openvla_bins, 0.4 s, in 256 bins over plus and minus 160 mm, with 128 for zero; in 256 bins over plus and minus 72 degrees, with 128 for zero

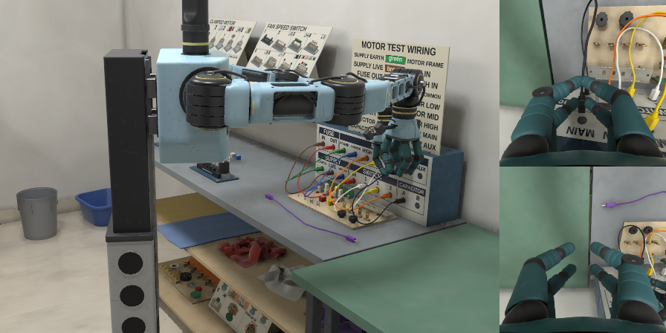R 383 5 1526, 0 96 27, -51 -24 82, 20, tips 18 -18 131, 19 18 131, -19 18 131, -19 -18 131. L 404 12 1727, 6 99 16, -52 -10 85, 0, tips 19 4 129, 19 -6 130, -19 -12 131, -19 9 130. Base. Camera 1437, 1 -96 -27

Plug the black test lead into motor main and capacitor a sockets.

128 128 127 128 128 128 45 128 128 128 128 128 128 128 128 128 128 128 128 128 128 127 128 128 128 0 128 128 128 128 128 128 128 128 128 128 128 128 128 128 128
